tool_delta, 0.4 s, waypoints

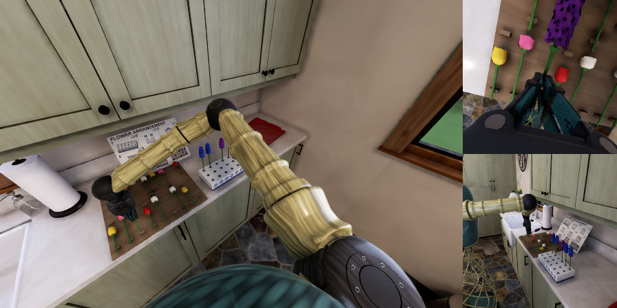R -459 671 369, -9 99 11, 77 0 64, 5. Base. Camera 769, 0 64 77, 100 0 0

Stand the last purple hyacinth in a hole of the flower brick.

R500643461500549500495 B500500500
